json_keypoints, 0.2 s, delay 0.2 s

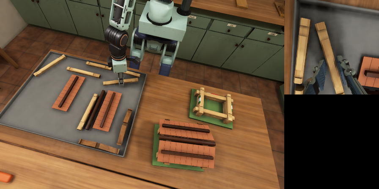R 419 -117 31, 0 0 -100, 91 41 0, 28. Base. Camera 840 53 671, -49 -5 -87, -23 97 8
{"arm": {"points": [419.0, -117.5, 151.2, 397.1, -127.3, 31.1, 441.4, -107.6, 31.2]}, "base": [0.0, 0.0, 0.000]}

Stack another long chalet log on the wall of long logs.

{"arm": {"points": [419.1, -117.5, 151.0, 410.1, -121.7, 31.0, 428.8, -113.3, 31.0]}}
